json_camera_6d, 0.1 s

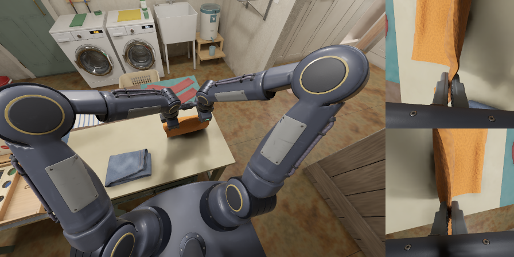R 39 -55 707, -8 33 94, -27 -92 30, 5. L -101 -22 685, -7 32 94, 27 92 -29, 4. Base. Head -16 56. Camera 1556, 0 -56 -83
{"right": {"position": [0.039, -0.055, 0.707], "rotation": [-0.960, 0.233, -0.157, -0.270, -0.916, 0.295], "gripper": 0.005}, "left": {"position": [-0.101, -0.022, 0.685], "rotation": [0.959, -0.236, 0.156, 0.273, 0.916, -0.294], "gripper": 0.004}, "base": [0.000, 0.000, 0.000], "head": [-0.282, 0.971]}

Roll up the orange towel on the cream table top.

{"right": {"position": [0.044, -0.027, 0.713], "rotation": [-0.960, 0.234, -0.155, -0.273, -0.911, 0.309], "gripper": 0.004}, "left": {"position": [-0.095, 0.006, 0.691], "rotation": [0.959, -0.232, 0.160, 0.272, 0.912, -0.307], "gripper": 0.000}, "base": [0.000, 0.000, 0.000], "head": [-0.282, 0.971]}
